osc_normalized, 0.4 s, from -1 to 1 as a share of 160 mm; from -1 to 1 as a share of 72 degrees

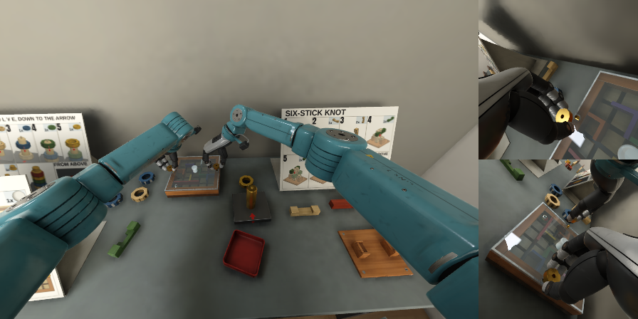R 646 -46 71, 0 0 -100, 25 97 0, 18, tips 15 29 124, 25 62 126, 7 62 125. L 671 126 78, -1 0 -100, -57 -82 1, 18, tips 16 -29 124, 23 -63 125, 6 -63 125. Base. Head -14 41. Camera 179 -21 501, 73 -18 -66, -24 -97 0

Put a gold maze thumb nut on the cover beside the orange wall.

[0.000, 0.000, 0.000, 0.000, 0.000, 0.000, 0.93, 0.008, -0.001, 0.005, 0.000, 0.000, 0.000, 0.000, 0.000, 0.000, 0.037, -0.017, -0.026, -0.001, -0.001, 0.005, 0.93, 0.000, 0.000, 0.000, 0.000, 0.000, 0.000, 0.000, 0.000, 0.000, 0.000, 0.000, 0.000, 0.000, 0.000]
